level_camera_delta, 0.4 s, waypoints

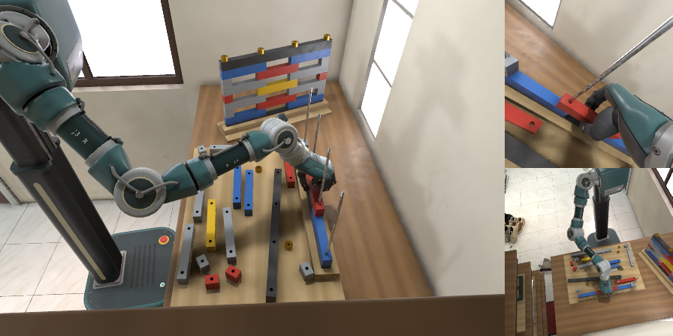R 155 654 598, 1 100 -1, 100 -1 3, 23, tips 14 27 124, 23 66 125, 6 66 125, -10 42 56, -22 42 51. Base. Camera 743, -1 70 72, 100 2 0

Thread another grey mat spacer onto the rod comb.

R500498500500500500509t501496500i500505500m500505500r500499506l501497506 B499500500
